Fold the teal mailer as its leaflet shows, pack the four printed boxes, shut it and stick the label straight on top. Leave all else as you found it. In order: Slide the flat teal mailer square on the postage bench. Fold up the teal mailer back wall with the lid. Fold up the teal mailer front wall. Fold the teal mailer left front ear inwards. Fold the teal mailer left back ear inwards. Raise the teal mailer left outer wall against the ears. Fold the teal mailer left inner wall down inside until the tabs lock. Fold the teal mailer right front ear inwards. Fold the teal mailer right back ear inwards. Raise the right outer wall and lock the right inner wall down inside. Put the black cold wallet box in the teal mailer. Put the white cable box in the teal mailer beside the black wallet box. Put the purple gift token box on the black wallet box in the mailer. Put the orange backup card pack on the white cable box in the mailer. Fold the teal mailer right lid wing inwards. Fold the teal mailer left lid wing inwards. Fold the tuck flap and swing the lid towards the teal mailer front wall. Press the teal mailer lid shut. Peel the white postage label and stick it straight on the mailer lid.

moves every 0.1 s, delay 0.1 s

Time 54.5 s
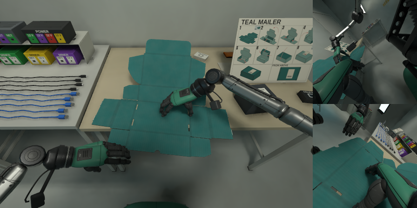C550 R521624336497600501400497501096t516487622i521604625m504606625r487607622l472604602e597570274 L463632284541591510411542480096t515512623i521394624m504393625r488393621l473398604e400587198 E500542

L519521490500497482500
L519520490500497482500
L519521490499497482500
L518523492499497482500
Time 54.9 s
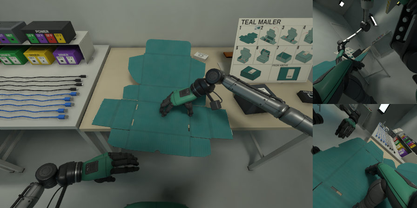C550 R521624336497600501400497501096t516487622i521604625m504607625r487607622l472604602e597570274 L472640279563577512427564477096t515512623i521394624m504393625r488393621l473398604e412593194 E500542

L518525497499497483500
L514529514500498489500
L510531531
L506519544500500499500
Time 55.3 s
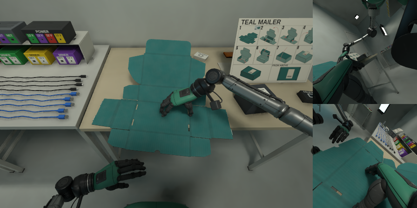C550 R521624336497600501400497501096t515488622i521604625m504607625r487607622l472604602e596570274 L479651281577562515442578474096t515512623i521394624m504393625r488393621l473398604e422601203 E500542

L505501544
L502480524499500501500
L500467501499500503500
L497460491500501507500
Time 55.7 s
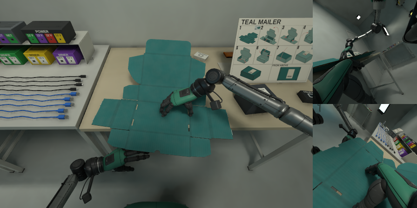C550 R521624336497600501400497501096t516488622i521604625m504607625r487607622l472604602e597570273 L481648293577562514442577474096t515512623i521394624m504394625r488393621l473398604e421602208 E500542

L496458494501502511500
Rm499485502 L496457503501502514500
L497458512502502516500
L499462522502502516500r500497499l499498499
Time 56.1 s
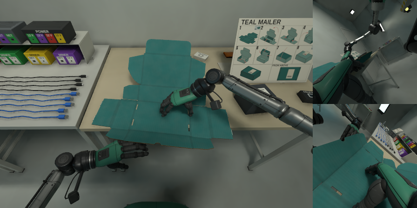C550 R521624336497600501400497501096t516488622i521604625m504607625r487607622l472604602e597570274 L479631292565575513429566476096t515512623i521394624m504394625r488395622l473399604e410597205 E500542

L501468530501502515500
L502477538499501514500l498495497
Rm500486502 L502487542498500512500
L503500544497500511500l495493496
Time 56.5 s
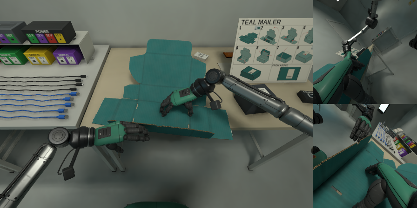C550 R521624336497600501400497501096t516487622i521604625m503606625r487607622l472604602e597570274 L478620305548587511416549479096t515512623i521394624m504394625r488393621l475400604e404596223 E500542

L503509540497500510500r500501500
L502509526
L501504508l499498499
L498499481501499495500r495499501l500499499
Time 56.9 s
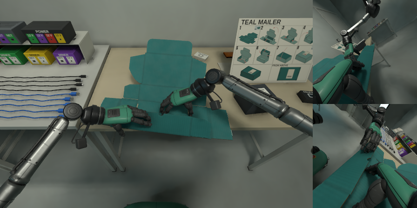C550 R521624336497600501400497502096t516487622i521604625m502606625r487607622l472604602e597570273 L479621317539592509411540479096t515512623i521394624m505394625r492394621l471396602e405596235 E500542

Rm502486502 L496496459502499489500r496499501l501500500
L494507449502500486500r496501501l501500500
L491519453501501488500r499501500
Rm502486503 L479518472500503499500r500501500
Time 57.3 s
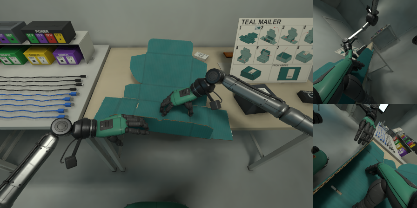C550 R521624336497600501400497502096t517487622i521604625m503606625r487607622l472604602e597570273 L477622301552585512418553480096t515512623i521394624m504394625r486393622l472395602e403595213 E500542

L467511492500506510500
L462505504500508516500r501500500
Rm503486503 L462503506499509518500
L462502507499509519500
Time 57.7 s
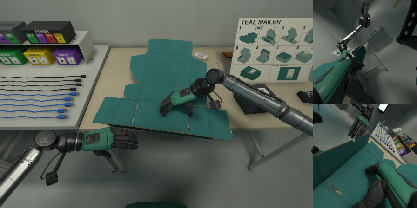C550 R521624336497600501400497502096t517488622i521604625m503606625r487607622l472604602e597570273 L463626296540591509410541488096t515512623i521394624m504394625r487393622l472395602e394588215 E500542

Rt501504500 L465502506500508517500
Rm502486502 L478501504500504511500
L492501502
Rt501504501
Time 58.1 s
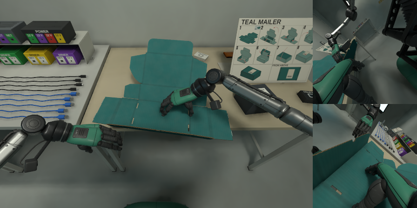C550 R521624336497600501400497502096t517487621i521604625m504607625r487607622l472604602e597570273 L450627298522597506403522496096t515512623i521394624m504394625r487393622l472395602e389583220 E500542

hold
Rt501504501
hold
Rt500505501 L502500501
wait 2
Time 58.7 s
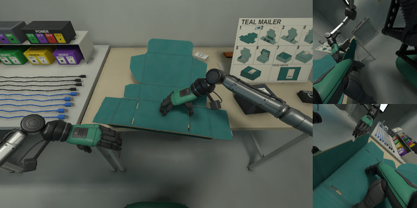C550 R521624336497600501400497502096t517487622i521604625m504607625r487607622l472604602e597570273 L451627298522597506403522496096t515512623i521394624m504394625r487393622l472395602e389583220 E500542

L501500501
hold
hold
hold
Rt499504501
Rm503485503
hold
hold
hold
hold
Rt498505501
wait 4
Rm502485502
hold
hold
Rt498505500
hold
Rt497505501
hold
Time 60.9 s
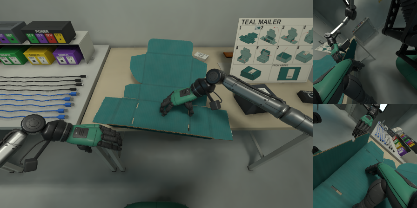C550 R521624336497600501400497503096t516487622i521604625m504606625r487607622l472604602e597570273 L451627298522597506403522496096t515512623i521394624m504394625r487393622l472395602e389583220 E500542

hold
hold
Rt497505501
hold
hold
hold
Rm503486503
hold
hold
hold
Rt496504500
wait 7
Rm503485502
hold
Rt495504500
Rt495505501
hold
Rt495505501m503485502
hold
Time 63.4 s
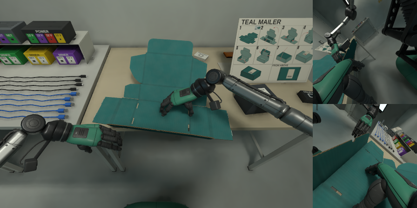C550 R521624336498600501400498503096t515488622i521604625m504606625r487607622l472604602e597570273 L451627298522597506403522496096t515512623i521394624m504394625r487393622l472395602e389583220 E500542

hold
hold
Rm503485503
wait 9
Rt494505500
hold
hold
hold
Rm503484502
hold
hold
hold
Rt496504501
hold
hold
hold
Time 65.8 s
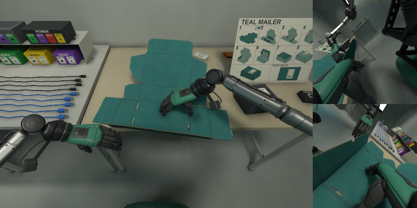C550 R521624336498600501400497503096t515488622i521604625m504606625r487607622l472604602e597570273 L451627298522597506403522496096t515512623i521394624m504394625r487393622l472395602e389583220 E500542

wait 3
Rm503486503
hold
Rt497504501
hold
hold
Rt497505500 L493498515499502503500t500493501i500503501m500503500r500503500l500502501
Rt497504500 L487494528500504506500t500487501i500508501m500508500r500508500l500506503
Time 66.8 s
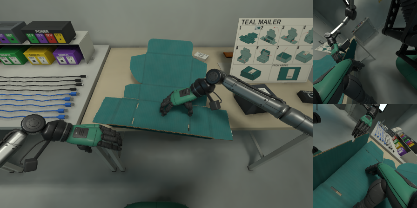C550 R521624336497600501400497503096t515488622i521604625m504606626r487607622l472604602e597570273 L450627300521598505402521497096t515510623i521395624m504394625r487394622l472396602e389583222 E500542

Rt497505501 L488490534502504508500t500485501i500511501m500512500r500511500l500508504
Rt497503501m503488502 L493487533503503509500t500492500i500512500m500512500r500511500
L499485533505503509500t500494500i500510500m500511500r500510500l500504502
Rt498504501m501492502 L506485533506504508500t500488500i500504500m500502500l500506503
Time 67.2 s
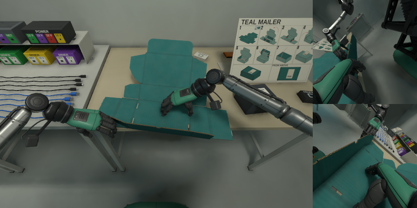C550 R521624336497600501400497503096t514489622i521604625m506601626r487607622l472604602e597570273 L446621313509599509400509503072t515496624i521410625m504409625r488408622l473404606e390582236 E500542

Rm501493502 L514486531506504508500t501473498i500511501m500506500l500506502
Rm500494502 L521488528506504507500t500501500i500501500m500502500l499503501
Rm500495502 L527490523504505504500l499501501
Rm500496502 L531492518501505502500
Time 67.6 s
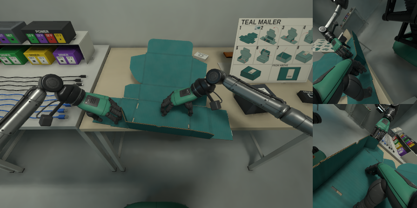C550 R521624336497600501400497503096t514489622i521604625m506602625r487607622l472604602e597570273 L453616325500599517401498511060t515488624i521414626m504413625r488412622l473409608e395583250 E500542

Rt499503500m500497502 L535494513499504500500
Rm500498502 L537496508496504500500
Rm499499502 L536498501492503501500
Rt499504501m499499502 L530497497491501502500
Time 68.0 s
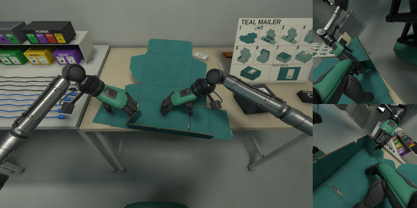C550 R521624336497600501400497502096t514490622i521604625m505603626r487607622l472604602e597570273 L468614328500599511401498517066t515494624i521413626m504413625r488412622l472410609e405585261 E500542

Rt500503501m499500502 L503488501499500500500
Rm499500502 L474477509507499498500
Rt500503501m499501502 L466472514507495499500
Rm498501502 L473473516502491500500
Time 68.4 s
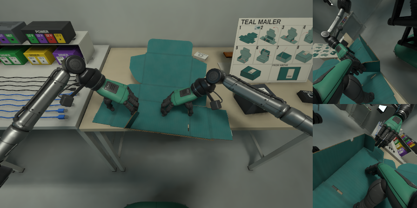C550 R521624336497600501400497502096t514490623i521604625m505603626r487607622l472604602e597570273 L463605330500599515401498514066t515494624i521413626m504412625r488411622l472410609e402582261 E500542

Rm498502502 L484483516498487501500
Rt501503501m498503501 L490494514497483501500
Rm498504501 L493500512497481501500
Rm498504500 L494501511497481501500
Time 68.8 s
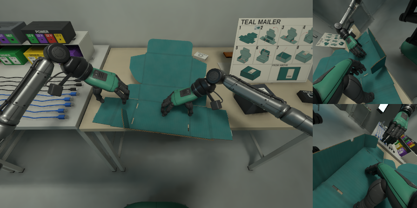C550 R521624336497600501400497502096t514491623i521604625m505603626r487607622l472604602e597570273 L457600335496599511400497491066t515494624i521413625m504412625r488411622l472410609e400580262 E500542

Rt502502500m498505500 L496502511497481501500
Rt502501500 L496503511497481501500
Rm498506500 L496503511497482500500
L495503511497482500500
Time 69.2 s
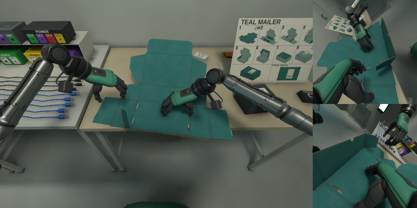C550 R521624336498600501400498502096t514491623i521604625m505604626r487607622l472604602e597570273 L455601339493600505407495464066t515494624i521413625m504412625r488411622l472410609e400581262 E500542

Rm497506500 L495504511496481501500
Rt503501500m497507500 L496504511496481501500
L496503511497482501500
Rm497508500 L496503512497482501500
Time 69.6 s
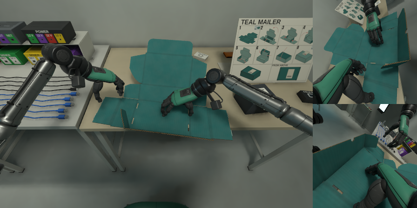C550 R521624336498600501400498502096t514491622i521604625m504604625r487607622l472604602e597569273 L453602342491600497421491440066t515494624i521413625m504412625r488411622l472410609e401581262 E500542

Rt503501501m497508500 L495505513497481501500
Rm497508500 L495506514497481501500
Rm497508500 L494509516497481501500
Rt504501501 L495512519497482501500
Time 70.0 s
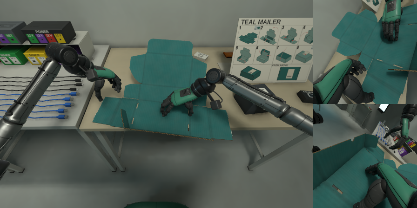C550 R521624336498600501400498502096t515491623i521604625m503607625r487607622l472604602e597569274 L451604347492599490440487421066t515494624i521413625m504412625r488411622l472410609e403581264 E500542

Rm498506500 L495518524497482501500
Rt504501500 L494522529497482501500
Rt504501500m499504500 L494525529497482501500
Rm499503500 L495527526497483501500
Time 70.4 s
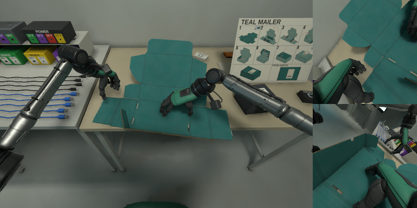C550 R521624336498600501400498502096t515491623i521604625m503609625r487607622l472604602e597569274 L448612357494598483464482409066t515494624i521413625m504412625r488411622l472410609e409582269 E500542

Rm499502500 L497528516499489501500
R501515498 L498527504
R502510497m499501501 L498519491500499500500
R502505497 L497509483500499500500
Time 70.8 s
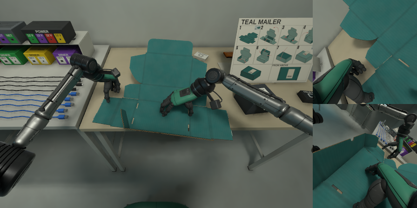C550 R521624336499600501400499502096t515491623i521604625m503610625r487607622l472604602e597569273 L448622359495598482474481405067t515494624i521412625m504412625r488411622l472410609e412584268 E500542

R501504497499498498500m500499501 L495504478500497500500
R500504498499495499500 L495504476499495501500i500502500
R499504498499493499500m502496501 L495504478498494501500i500503500
R500504498499493498500t500501500 L496504480498494500500
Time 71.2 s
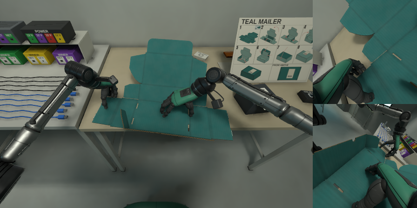C550 R521624335499600500400499496096t519491623i521604625m502610625r487607622l472604602e596569274 L446622350496598483480482404068t515494624i521410625m504412625r488411622l472410609e407586260 E500542

R501504499500494498500t499501500m502496501 L497504481498494500500i500504500
R501504499500493498500t498501500m502495501 L497504480498494501500
R501504499500493498500t497501500m501494501 L497504480498494501500
R501505499499494498500m501494501 L498503482498494500500i500503501
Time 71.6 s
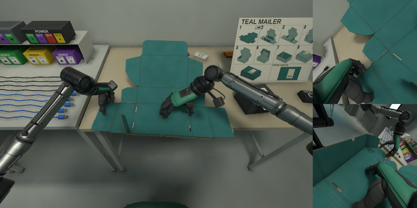C550 R521624335499600500401499486096t518492623i521604625m504609625r487607622l472604602e594569275 L445622343498598483489482402067t515494624i521412625m504412625r488411622l472410609e404588254 E500542

R501510499t498500500m500494501 L499498492i500503501
R501515500500499498500t498500500m500494501 L500493501m500501500
R502516500m500494501 L501494505i500503500
Rt497502501m499494502 Li500499500
